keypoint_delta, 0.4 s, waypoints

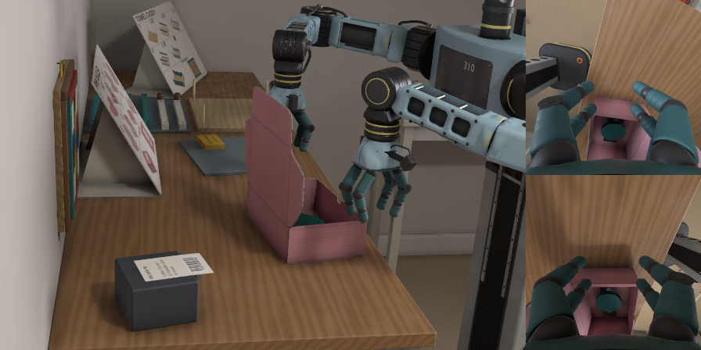R 74 525 1666, -1 100 -1, 94 1 33, 70, tips 19 -44 131, 19 42 131, -19 42 131, -19 -42 132. L 226 519 1294, 0 100 0, -87 0 -49, 50, tips 19 33 131, 19 -33 131, -19 -33 131, -19 34 131. Base. Camera 661, 2 34 94, 100 -6 0

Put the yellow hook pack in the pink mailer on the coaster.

R428500665497501501508500505t500498500i500503500m500504500r500496500 L500500500503500503496500498t500500500i500500500m500500500r500500500 B500500500
